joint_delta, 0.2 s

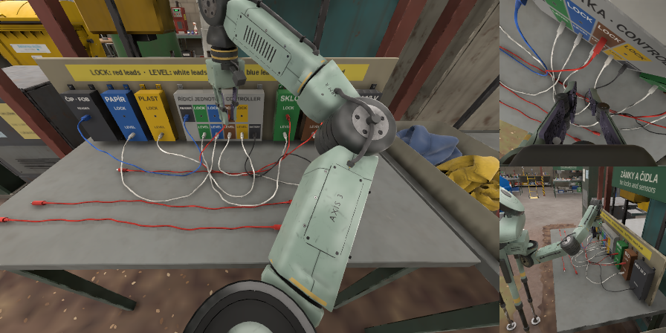R joints 39 115 -65 81 111 -113 21, 725 66 184, 6 3 -100, 52 -85 1, 21. Torso joints 523. Base. Head 0 42. Camera 240 0 409, 74 0 -67, 0 -100 0

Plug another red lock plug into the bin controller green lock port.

R440503496496507507477500 T499
